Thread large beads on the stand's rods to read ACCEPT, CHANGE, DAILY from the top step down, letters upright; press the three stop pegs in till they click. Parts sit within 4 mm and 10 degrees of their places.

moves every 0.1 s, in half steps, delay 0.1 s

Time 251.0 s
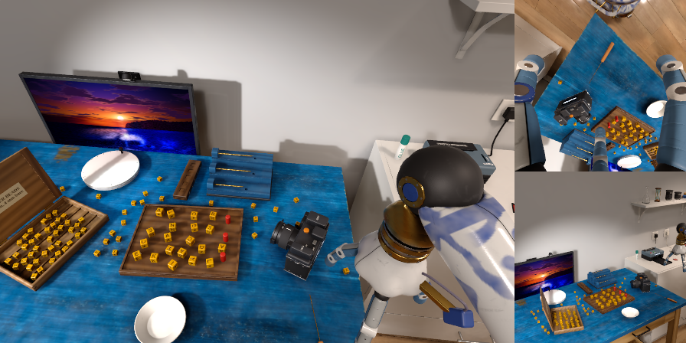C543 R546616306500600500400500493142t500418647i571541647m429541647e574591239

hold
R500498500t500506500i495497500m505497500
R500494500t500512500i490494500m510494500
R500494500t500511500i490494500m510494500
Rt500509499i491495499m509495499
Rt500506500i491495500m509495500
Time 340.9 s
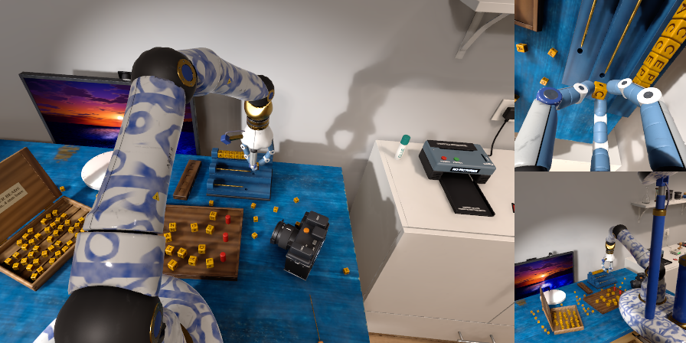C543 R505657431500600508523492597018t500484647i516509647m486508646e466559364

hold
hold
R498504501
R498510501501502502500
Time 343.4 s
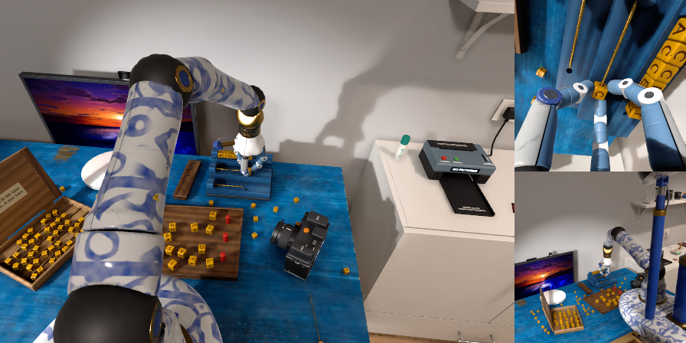C543 R499664433499600509527491596021t500482647i517510647m485509647e464562366

Rt500498500i502501500m498501500
Rt500498500m498501500
Ri501500500
R500494500
R500484500i500499499m499500500
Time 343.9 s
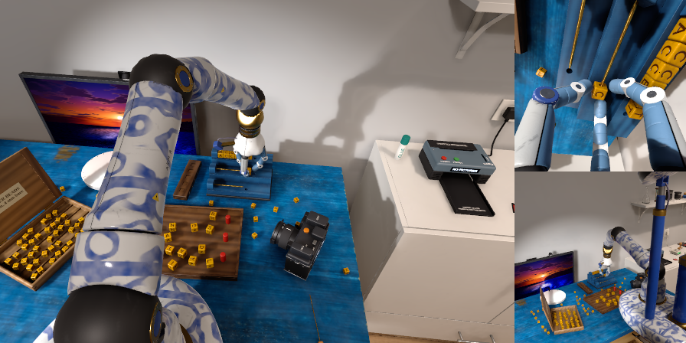C543 R499664433499600509527491596025t500480647i518511647m483510647e464562366

R496466495500504500500
R491446487498510501500
R477442467497526500500
R456460440496546501500
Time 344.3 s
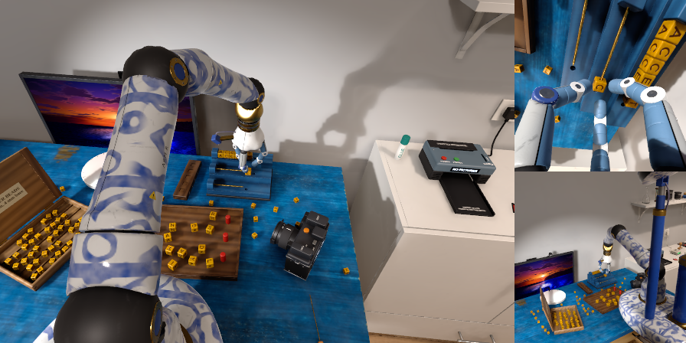C543 R498657431499600509531492595026t500480647i518510646m482510647e463557363

R438480419496562501500
R430492407494572500500e416450454
R429498403494576500500e413460451
R426502402494578500500
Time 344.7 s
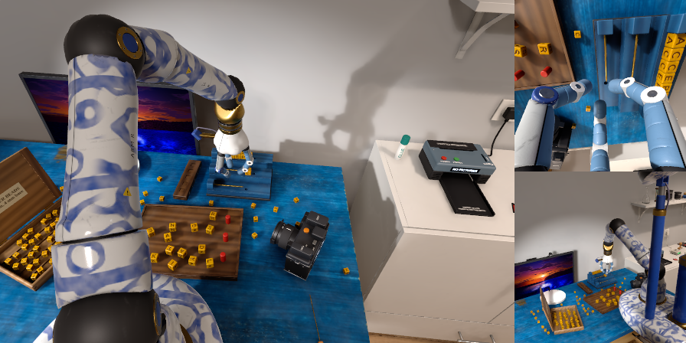C543 R486651415502600507568494573026t500480647i518510646m482510647e448544354

R427510399496578498500
R427524399496578498500
R428542401497578497500
R428556401496578495500
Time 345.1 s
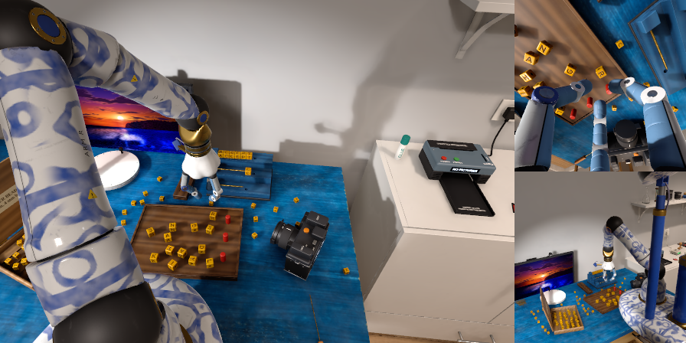C543 R470654393504600503597495522026t500480647i518510646m482510647e432537342

R431556404496574495500
R437546414499566496500e433518465
R451528434500552497500
R473512460500532497500
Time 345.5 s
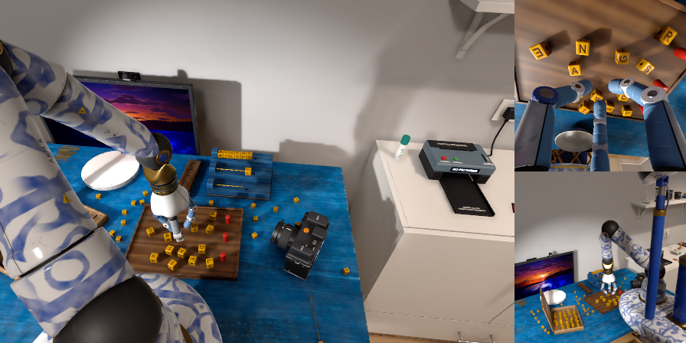C543 R454666372508600498594492467026t500480647i518510646m482510647e417540334

R490504482499514498500
R496500495
hold
R500500500
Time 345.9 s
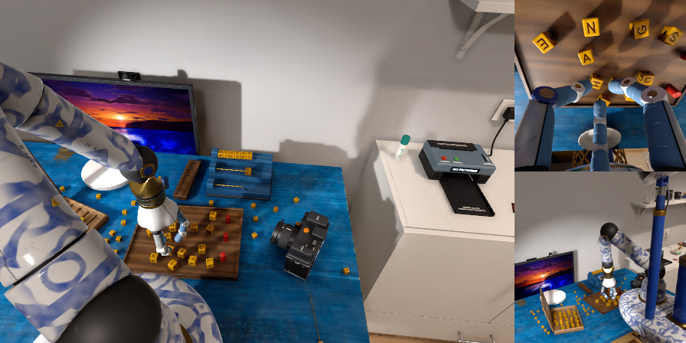C543 R450667367509600497588491453026t500480647i518510646m482510647e412541331

hold
R500502500
R497506500500498500500
R497516500
R497528500500498500500
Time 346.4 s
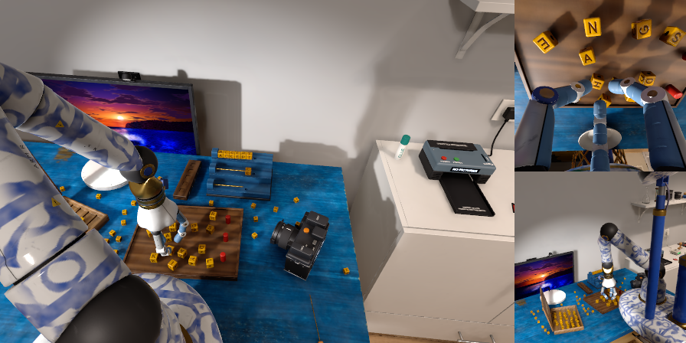C543 R450668367509600497588491454026t500480647i518510646m482510647e412541331

R500528500
R500518500501498502500
R500510500
hold
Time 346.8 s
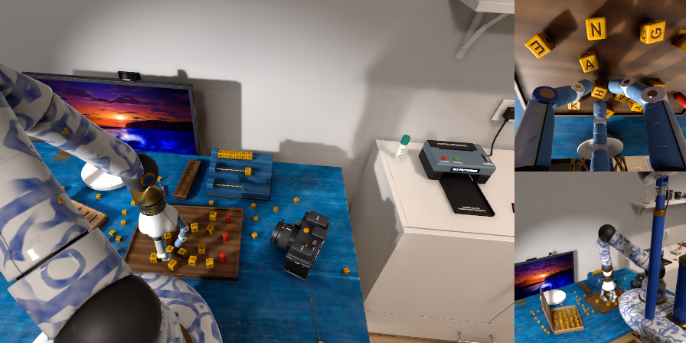C543 R450673367508600497589491455026t500480647i518510646m482510647e413544335

hold
hold
Rt500505500i496498500m505497500
hold
Rt500505500
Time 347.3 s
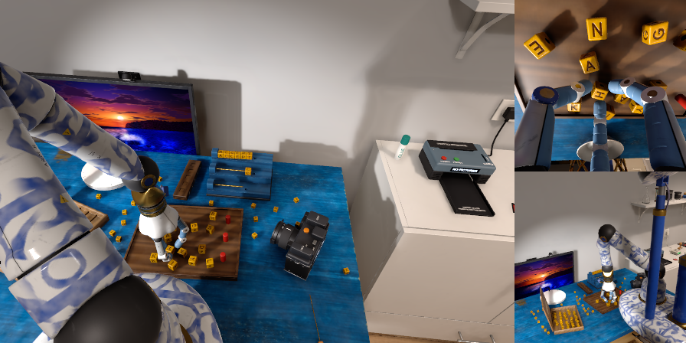C543 R450674367508600498589492455024t500480647i518510646m483510647e413544336

Rt500501499i499500499m502499499
Rt500504498i495497498m506497497
Ri495497497
R500496500
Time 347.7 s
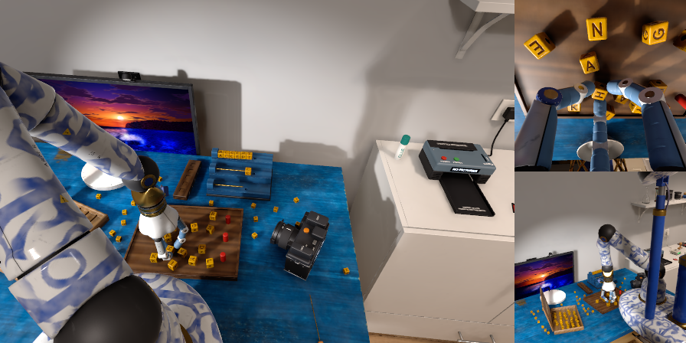C543 R450674367508600498589492455018t500484646i516509646m486508647e413544336

R500488500
R501468502
R504440505500496500500
R517420517498484501500
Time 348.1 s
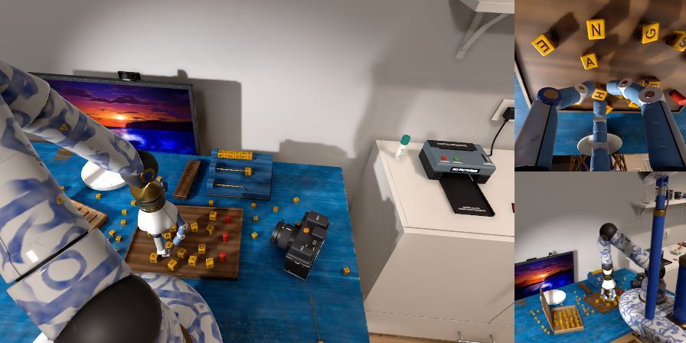C543 R450669367508600498589492455018t500484646i516509646m486508647e413542333

R537414540498468501500
R556428562498452501500
R571454576497440503500e554492538
R579476585498432504500e561506558
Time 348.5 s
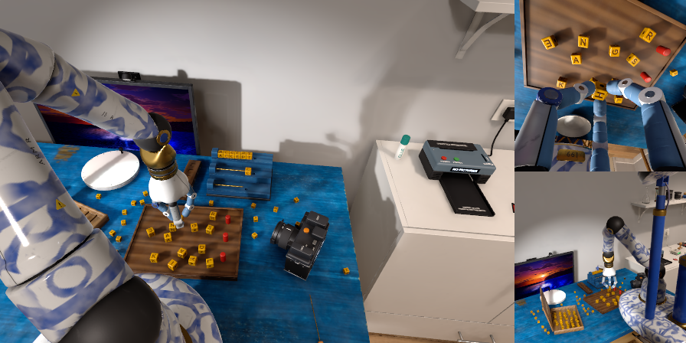C543 R459652377507600499598493483018t500484646i516509646m486508647e420533328

R580492587500430503500
R582498586501430502500
R580500587503430503500
R579502585503430503500
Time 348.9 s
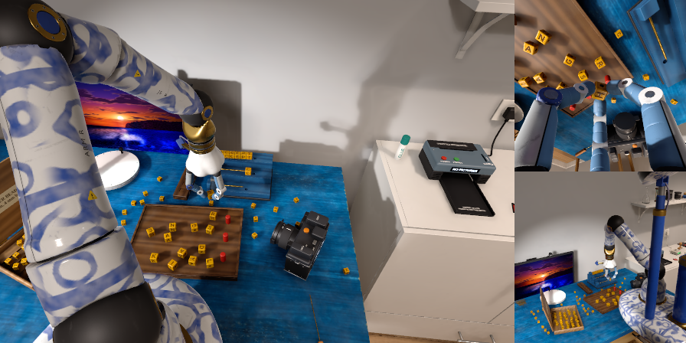C543 R477650396505600501593495535018t500484646i516509646m486508647e435536342

R579502585504430502500
R579508585506430500500
R580520587504430499500
R575528584504432499500e574564550
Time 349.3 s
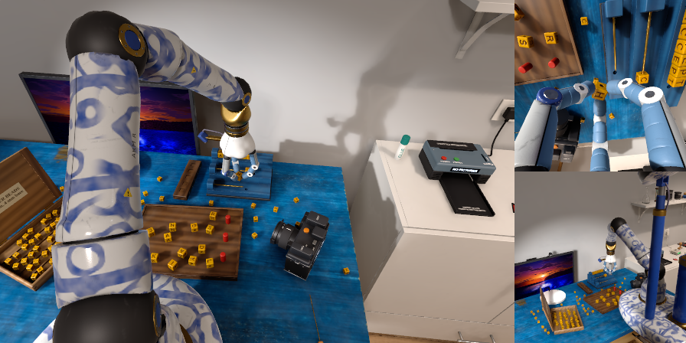C543 R495651415503600505562495578018t500484646i516509646m486508647e452544354

R567530574506440500500e569564541
R551524556506454500500
R530512535504472499500
R510504515504488499500
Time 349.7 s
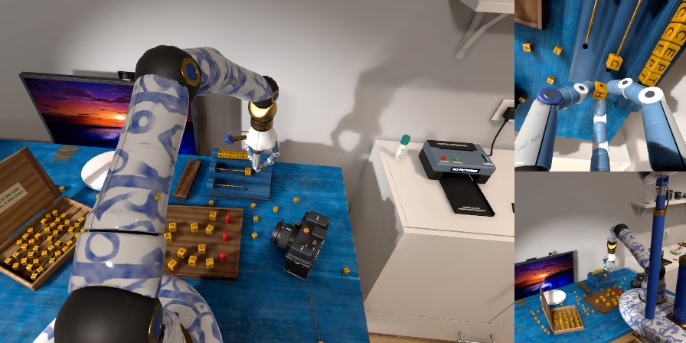C543 R508657429500600507526493596018t500484646i516509646m486508647e468558363

R501500504
hold
hold
R498504501
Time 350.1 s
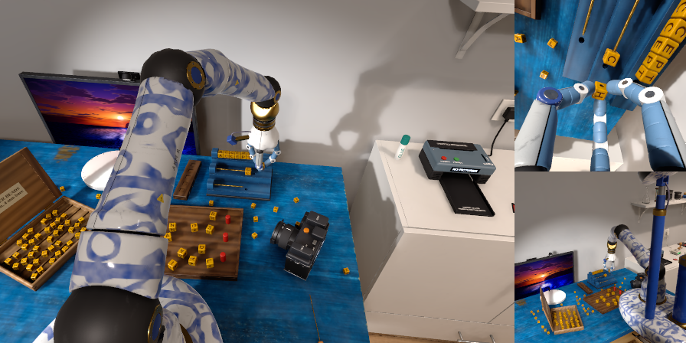C543 R509657431501600509523491597018t500484646i516509646m486508647e470559364

R497510503499500498500
R497522503497502497500
R495530504
R495526504500502497500
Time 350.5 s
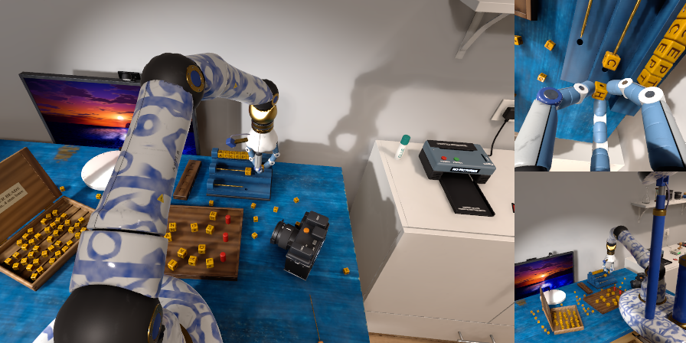C543 R509661431502600507524492597018t500484646i516509646m486508647e469561365

R497518503
R493510501
R490504501
R484500500
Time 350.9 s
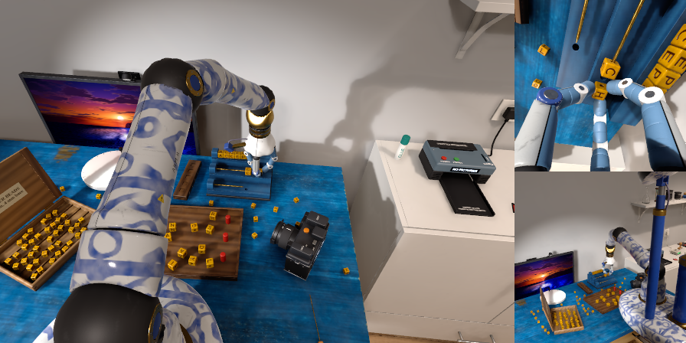C543 R507664432503600508524492597018t500484646i516509646m486508647e468564366

R480500501
R479500503
R477500501
R479500500
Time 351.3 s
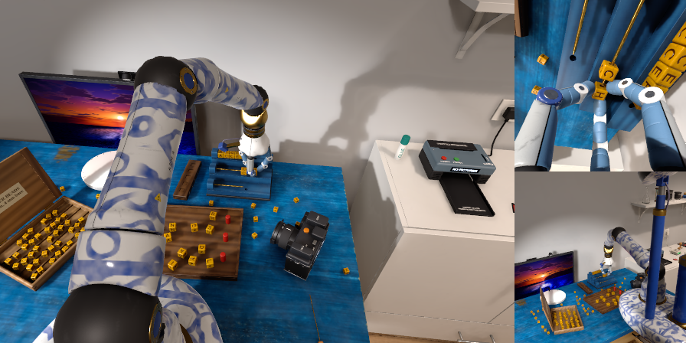C543 R503664432503600508524492597018t500484646i516509646m486508647e466563366

R480500501i496499499m506498497
R486500502
R493500501
R497500500
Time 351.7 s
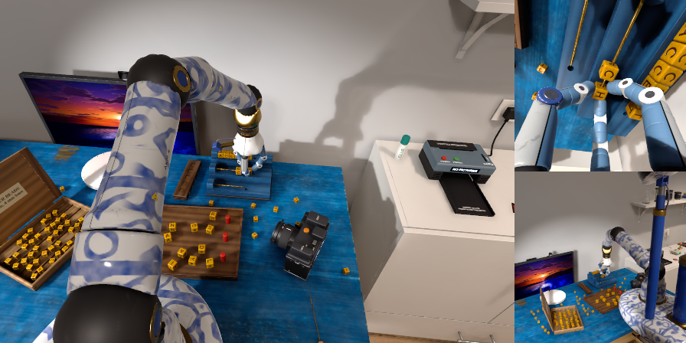C543 R499664432503600508524492597018t500484646i516509646m486508646e463562366

Rt500502499m504499498
hold
Ri495498498
Ri496498499m503499499
Rt500501500i499499500m501499500
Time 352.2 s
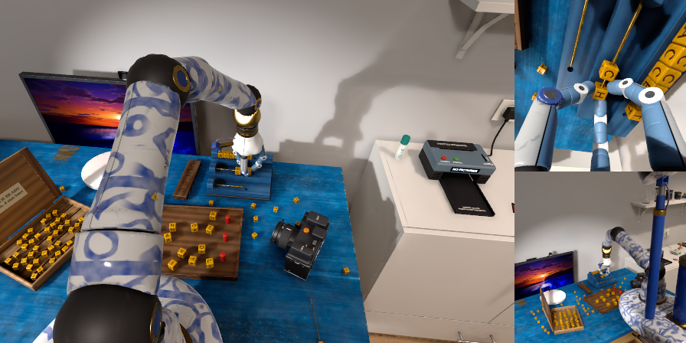C543 R499664432503600508524492597018t500484646i516509646m486509646e463562366

Rt500499500i501500500m499500500
Rt500498500i501501500m499501500
Rt500498500i502501500m499501500
Rt500498500i502501500m499501500
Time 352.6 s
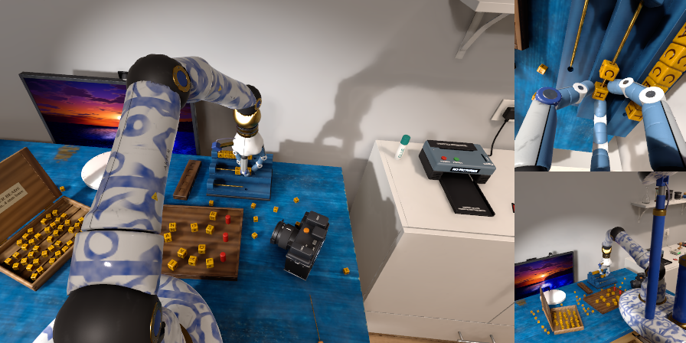C543 R499664432503600508524492597021t500483646i517510647m484509647e463562366

Rt500498500m499501500
Rt500498500i499500500m498501500
R500498500i499500500
R500490500t500499500
R499478498
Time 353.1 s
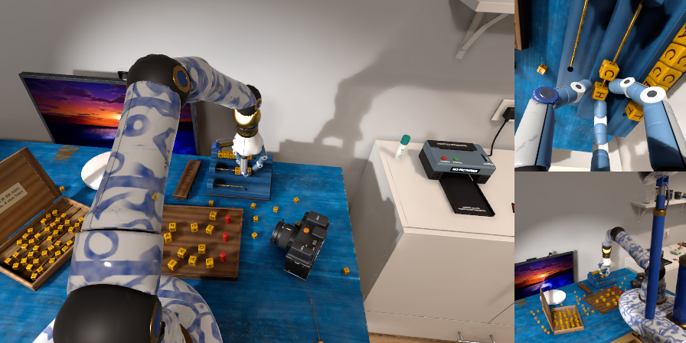C543 R499664432503600508524492597025t500480646i518511647m483510647e463562366

R493460492498498501500
R486446483498496501500
R465454462500492500500
R443472440500488500500
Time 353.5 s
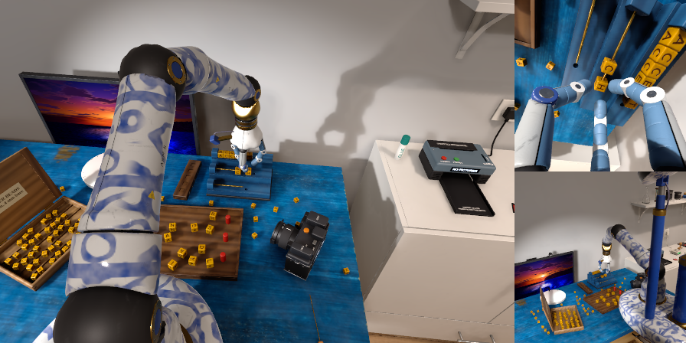C543 R498656431502600507523492597025t500480646i518511647m482511647e462556363

R429486427500486500500e454436453
R422494419498482501500e454442450
R421500415498482501500
R420504413498482501500
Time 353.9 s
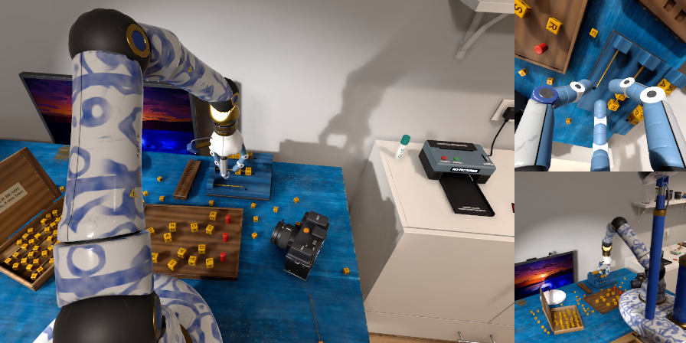C543 R483652415501600508512491599025t500480646i518511647m482511647e453541352

R420518413498482501500
R418532414498482501500
R421546415498482501500
R423554416498484501500
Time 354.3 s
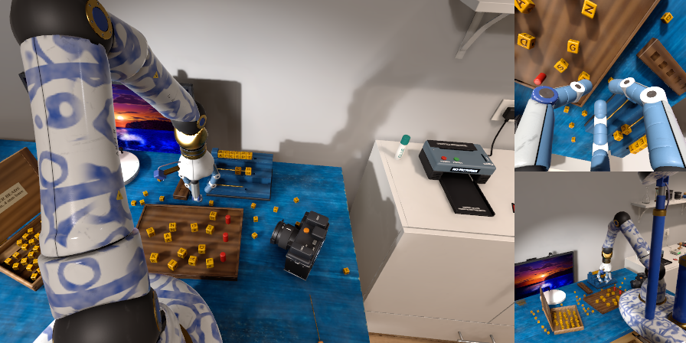C543 R465656396500600509498491600025t500480646i518511647m482511647e447532342

R428548422498484501500
R438534434498486501500
R459516456498490501500
R479504479
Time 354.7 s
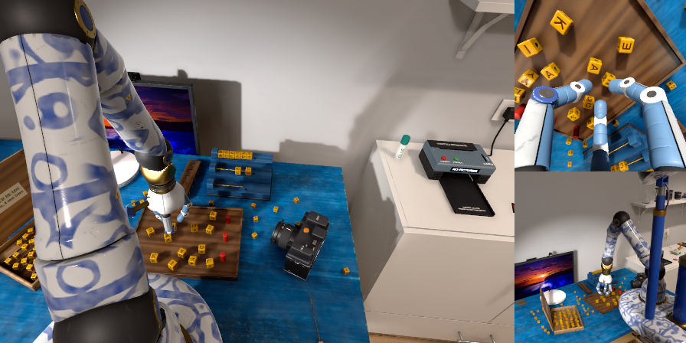C543 R449667380498600508486491599025t500480646i518511647m482511647e443531340

R492500491
hold
hold
hold
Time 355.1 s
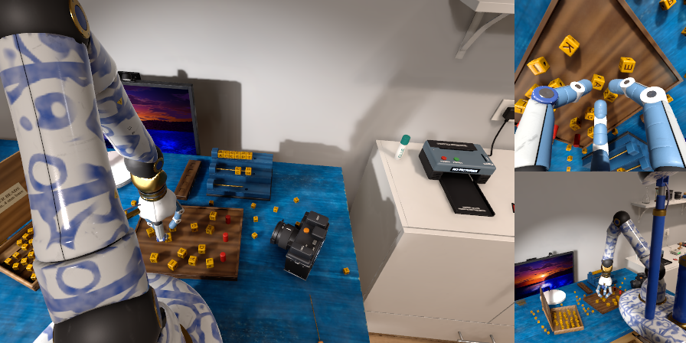C543 R446667376498600508485492598025t500480646i518511647m482511647e443531339

R501506502501498502500
R503512500501496502500
R504522502500496500500
R503530500
